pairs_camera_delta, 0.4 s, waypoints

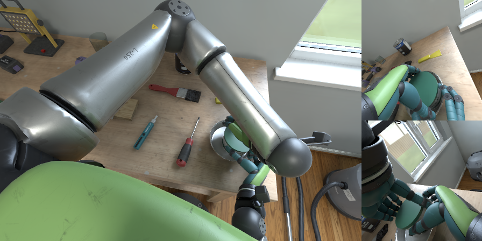R 200 78 532, -29 -67 68, 96 -21 19, 86, tips 16 -7 124, 21 89 126, 3 98 125, -13 89 121, -28 88 109. L 193 52 527, 5 42 91, 23 88 -42, 96, tips 15 16 121, 21 -106 124, 4 -104 125, -12 -101 121, -28 -99 105. Camera 1434, 0 -50 -87

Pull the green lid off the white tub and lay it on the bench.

R: position x=+0 y=+0 z=+0 rotation rx=+0.2 ry=+0.1 rz=-0.1 grip=-15 thumb thumb_x=-3 thumb_y=+45 thumb_z=+0 index index_x=-1 index_y=-25 index_z=-3 middle middle_x=+1 middle_y=-16 middle_z=-1 ring ring_x=+1 ring_y=-5 ring_z=+0 little little_x=+0 little_y=+0 little_z=+0 | L: position x=+0 y=+5 z=+5 rotation rx=-0.3 ry=+0.1 rz=+0.1 grip=-6 thumb thumb_x=+0 thumb_y=-15 thumb_z=+5 index index_x=+0 index_y=+5 index_z=+1 middle middle_x=+0 middle_y=+5 middle_z=+1 ring ring_x=+0 ring_y=+1 ring_z=+1 little little_x=+0 little_y=-1 little_z=-1
